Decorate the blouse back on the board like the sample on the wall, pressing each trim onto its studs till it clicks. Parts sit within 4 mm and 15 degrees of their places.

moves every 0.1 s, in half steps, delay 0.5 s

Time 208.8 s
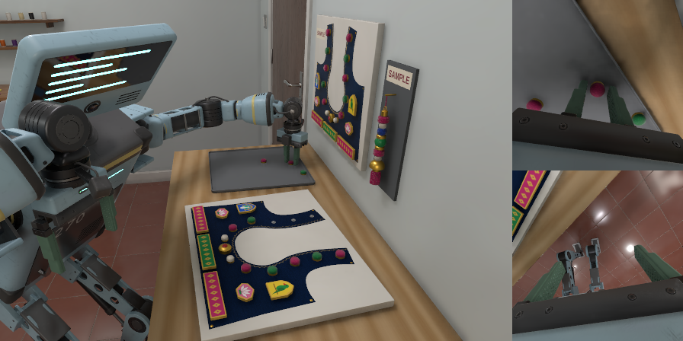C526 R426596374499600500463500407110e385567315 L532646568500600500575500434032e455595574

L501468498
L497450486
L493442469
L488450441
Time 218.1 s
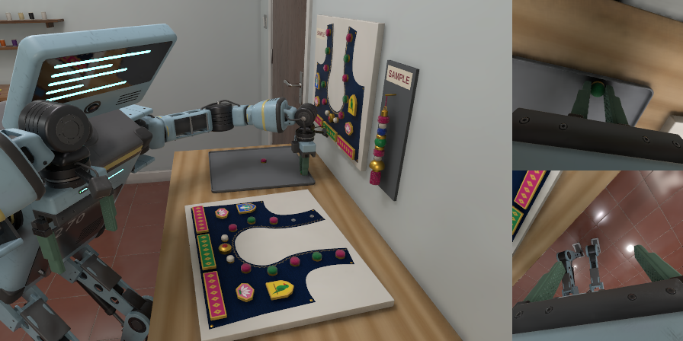C526 R426596374499600500463500407110e385567315 L541646546500600500515500401021e466596564

L482464417
L479484405
L479494400
L479500400
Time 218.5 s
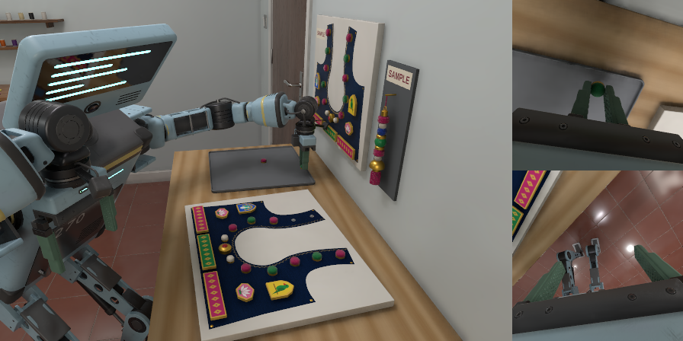C526 R426596374499600500463500407110e385567315 L541638544501600500515500401021e466595564

L479500398
L480500401
L480500401e528496458
L479500400e527496455
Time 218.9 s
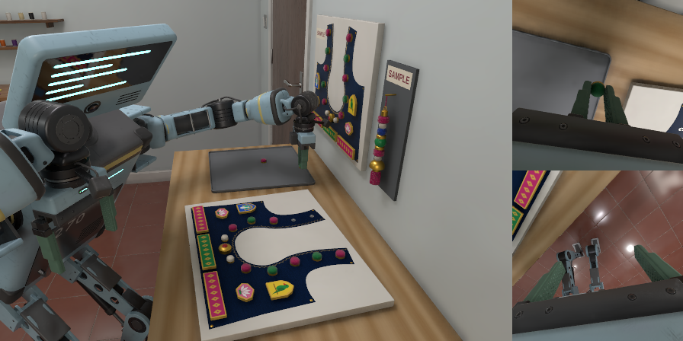C526 R426596374499600500463500407110e385567315 L537631526501600500515500401021e469593561

L479500398500500500500e527498451
L479502398
L480500401
L482500413
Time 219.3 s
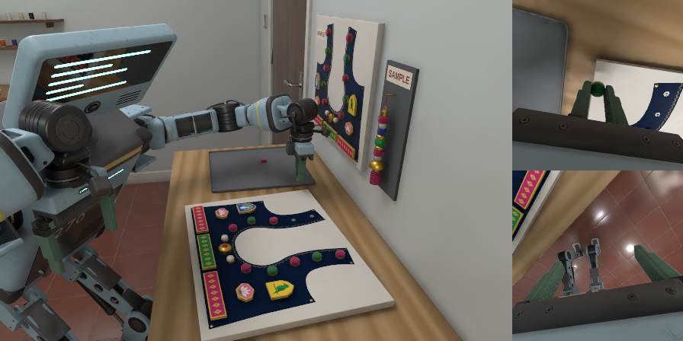C526 R426596374499600500463500407110e385567315 L532631504500600500515500401021e474594554

L485500422
L488500441
L491500459
L495500481
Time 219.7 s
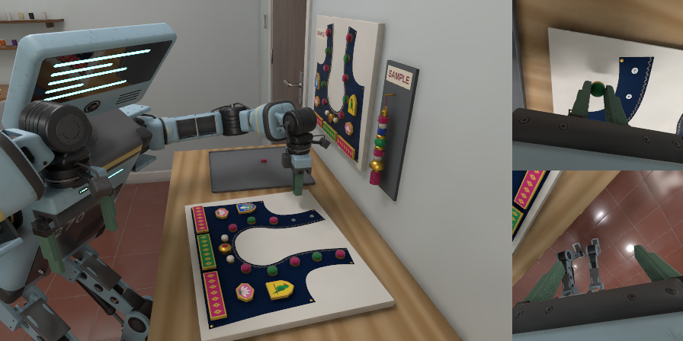C526 R426596374499600500463500407110e385567315 L527631481500600500515500401021e480593543

hold
hold
L502524501
L501546498
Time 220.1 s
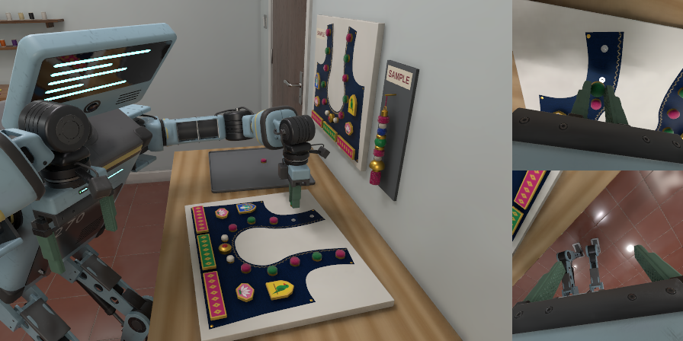C526 R426596374499600500463500407110e385567315 L524631466500600500515500401021e485594531

L501544498
L500530500
L499522502
L500518500
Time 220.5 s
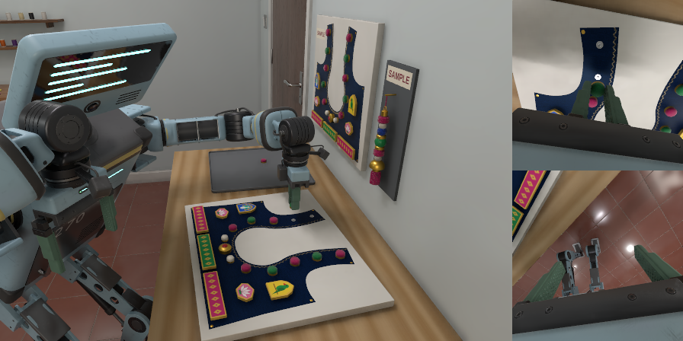C526 R426596374499600500463500407110e385567315 L523633464500600500515500401021e485595530

L500522500
L500526500
L500528500
hold
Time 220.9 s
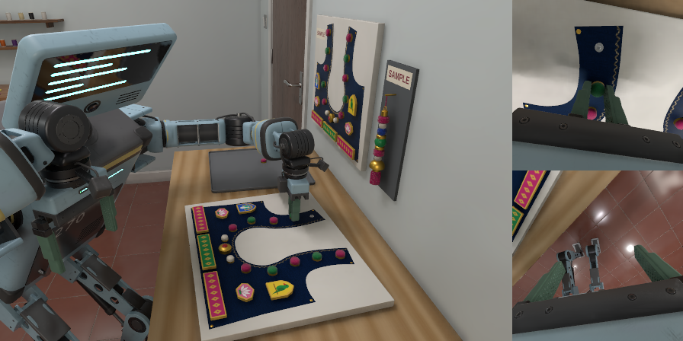C526 R426596374499600500463500407110e385567315 L523640464500600500515500401021e485598530

L500514500
L500498500
L500496500
hold
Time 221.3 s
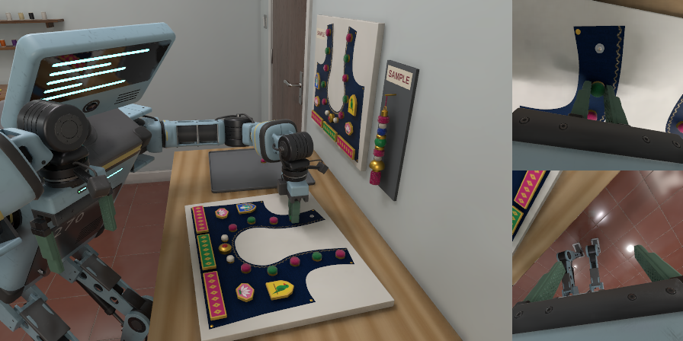C526 R425596374500600500463500407110e385567315 L523642464501600499515499401021e485599530

hold
hold
L500494500502500501510
hold
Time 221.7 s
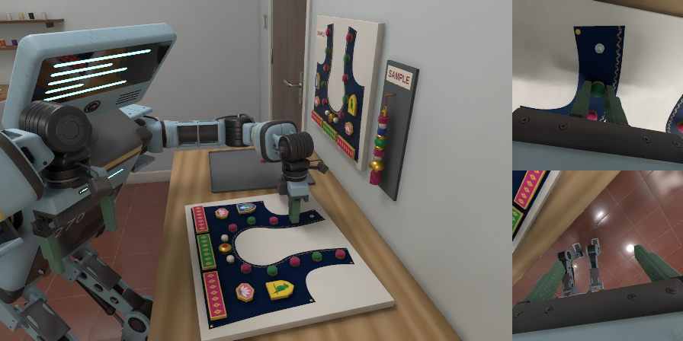C526 R426596374499600500463500407110e385567315 L523642464500600499515499401021e485599530

hold
hold
L500500500
L500486500
L498470504
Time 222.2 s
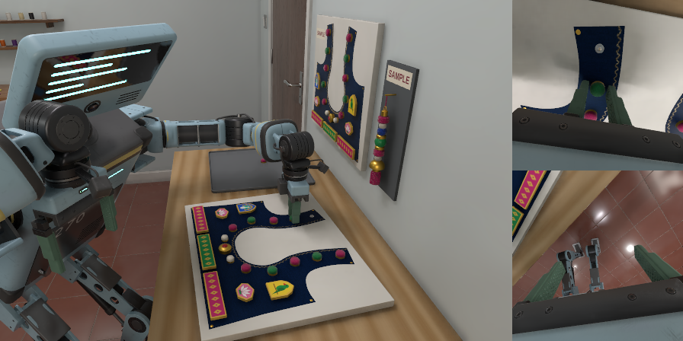C526 R426596374499600500463500407110e385567315 L523641464500600500515500401031e485598530

L495460524
L493460549
L488472575
L483486595
L481496603e460494585
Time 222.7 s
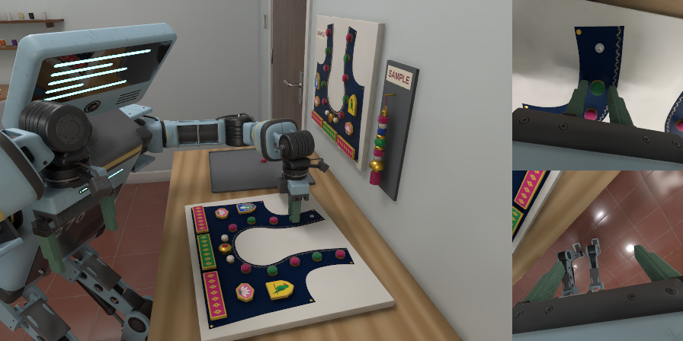C526 R426596374499600500463500407110e385567315 L523639464500600500515500401031e485597530

L483500603e451494586
L484500602
L484500602
L481502603
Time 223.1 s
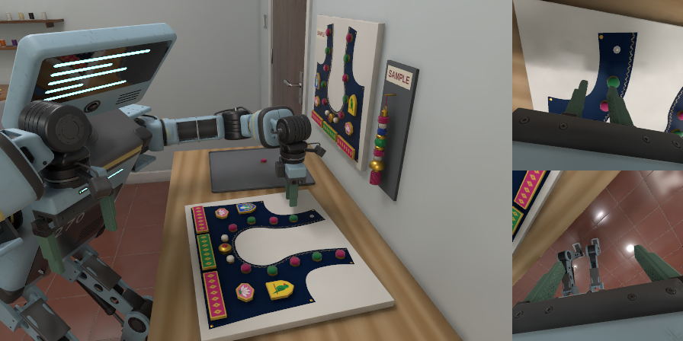C526 R426596374499600500463500407110e385567315 L521632477500600500515500401031e480595543

L481500603
L483500603500500500500
L484500602
L484500602
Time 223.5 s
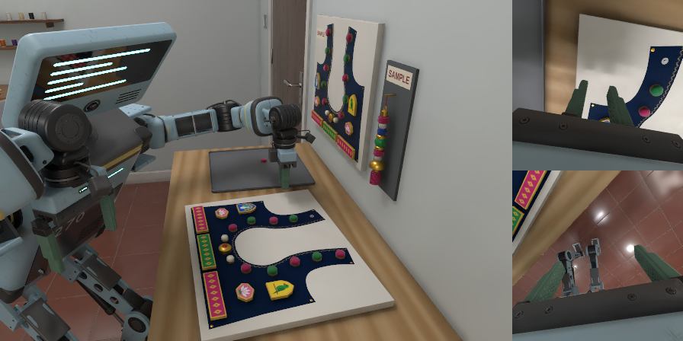C526 R426596374499600500463500407110e384567315 L518631500500600500515500401031e469594561

L481502603
L481506603
L483510603
L483516599
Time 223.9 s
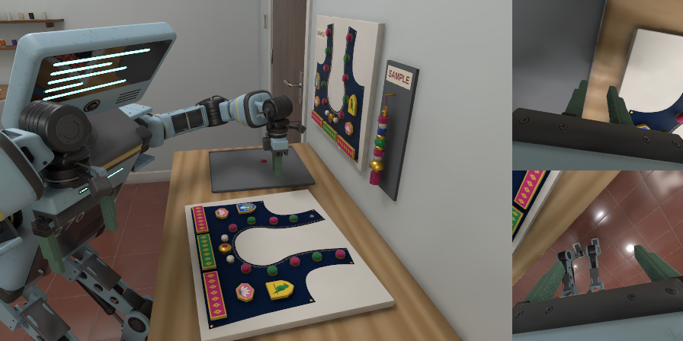C526 R426596374499600500463500407110e384567315 L514631520500600500515500401031e459594571

L483522599500500500500
L484520591e455498520
L487516579e467500512
L490508561e479502509
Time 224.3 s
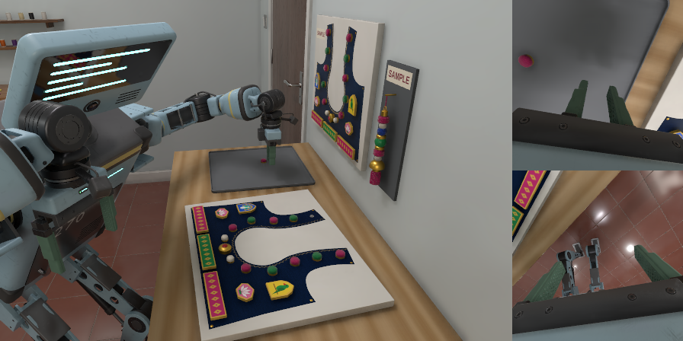C526 R426596374499600500463500407110e384567315 L510632545500600500515500401031e442592583

L493504543
L495502522
hold
L501500498
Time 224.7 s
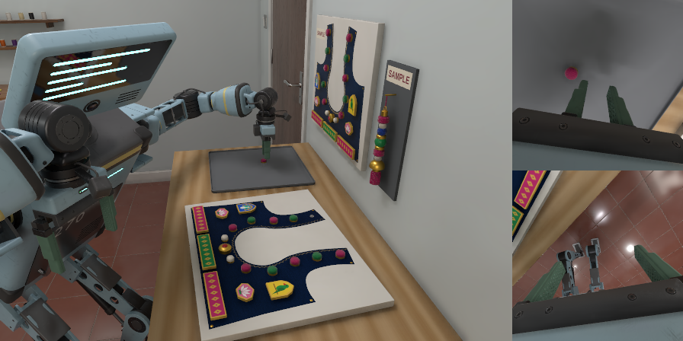C526 R426596374499600500463500407110e385567315 L507637566500600500515500401031e432591587

hold
hold
hold
L500518500
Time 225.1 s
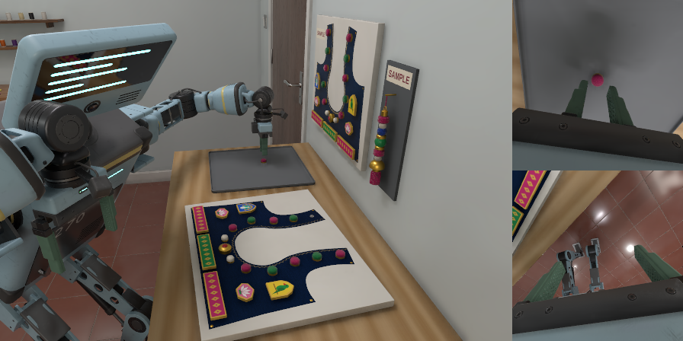C526 R426596374499600500463500407110e385567315 L505637574500600500515500401031e430591588

L500534500
L500538500
L500530500
L500520500
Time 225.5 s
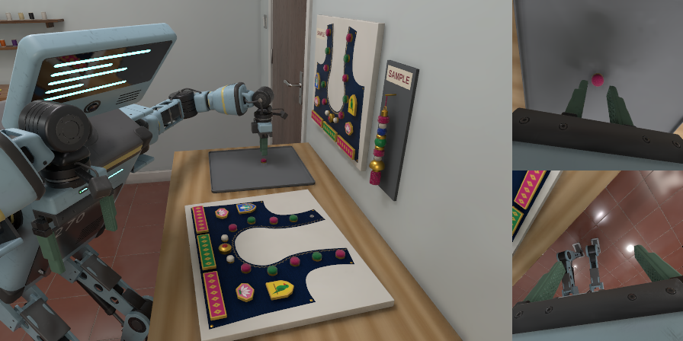C526 R426596374499600500463500407110e385567315 L506637574500600500515500401031e430591587

L500510500
L500504500
hold
L500500500500500500468
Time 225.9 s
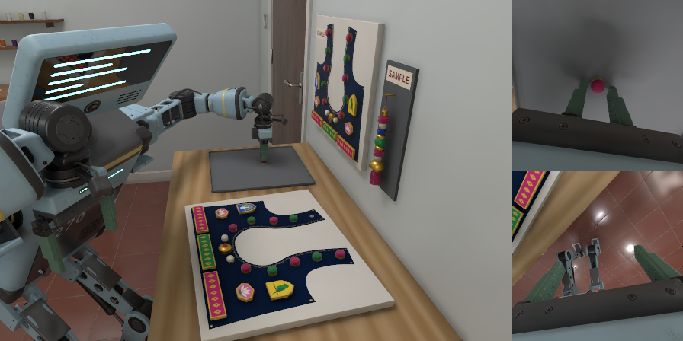C526 R426596374499600500463500407110e385567315 L506645574500600500515500401031e429591588

hold
hold
hold
L500498500
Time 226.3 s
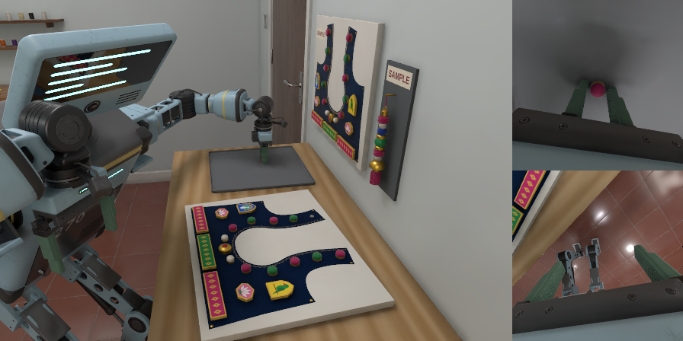C526 R426596374499600500463500407110e385567315 L506646574500600500515500401031e429591588

L500484500
L502468496
L504452484
L509442469
L517450442
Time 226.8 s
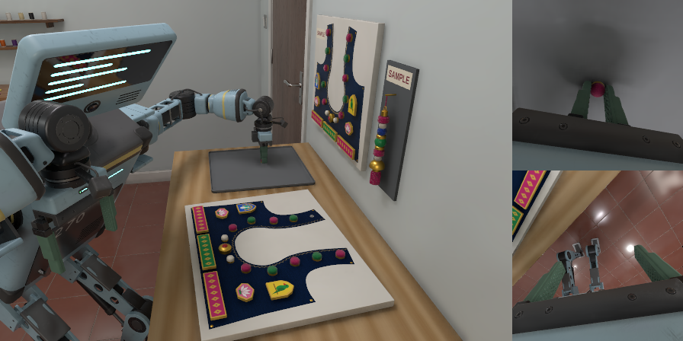C526 R426596374499600500463500407110e385567315 L506646574500600500515500401021e429591588

L526466416
L531484405
L532494401
L531500398
